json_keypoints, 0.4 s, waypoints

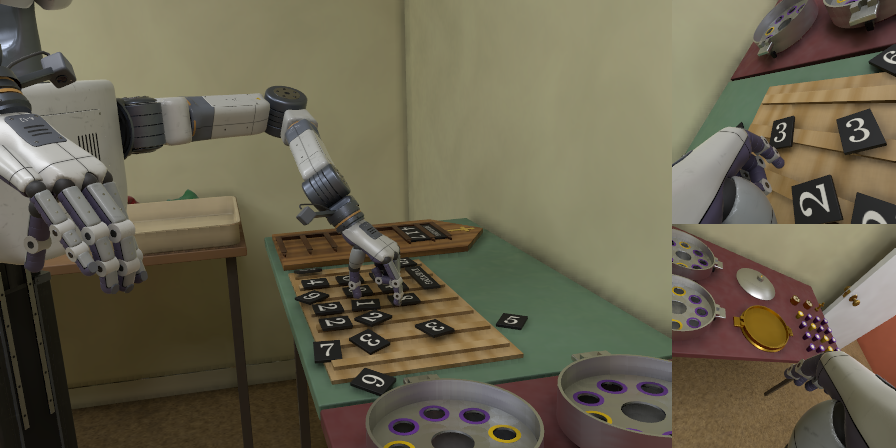R 516 -352 323, 0 0 -100, 100 0 0, 96, tips 15 -12 123, 21 106 124, 4 106 125, -13 107 122, -28 104 102. L 528 297 61, 1 3 -100, -99 10 0, 46, tips 15 -5 124, 15 -89 125, 6 -44 74, -10 -40 66, -21 -39 60. Base. Camera 959 -744 488, -43 87 -25, 90 43 -5
{"right": {"points": [515.6, -352.5, 442.8, 457.7, -352.4, 322.7, 573.7, -352.6, 322.9], "thumb": [14.9, -12.0, 123.1], "index": [21.1, 105.6, 124.2], "middle": [3.9, 106.3, 125.3], "ring": [-12.5, 106.7, 121.6], "little": [-28.1, 104.4, 102.2]}, "left": {"points": [527.1, 293.9, 180.7, 494.9, 300.9, 60.7, 560.5, 294.0, 60.8], "thumb": [14.5, -5.2, 124.3], "index": [15.0, -88.8, 125.2], "middle": [6.3, -43.5, 74.2], "ring": [-9.8, -40.5, 66.2], "little": [-21.3, -39.3, 59.7]}, "base": [0.0, 0.0, 0.000]}

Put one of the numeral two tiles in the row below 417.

{"right": {"points": [515.8, -352.5, 442.7, 457.9, -352.4, 322.7, 573.9, -352.6, 322.8]}, "left": {"points": [530.0, 285.1, 180.9, 496.5, 281.5, 61.0, 557.7, 307.5, 61.6], "thumb": [14.7, -4.8, 124.3], "index": [15.0, -89.1, 125.2], "middle": [6.3, -43.5, 74.1], "ring": [-9.9, -40.7, 65.0], "little": [-21.1, -39.4, 59.6]}, "base": [0.0, -0.1, 0.000]}
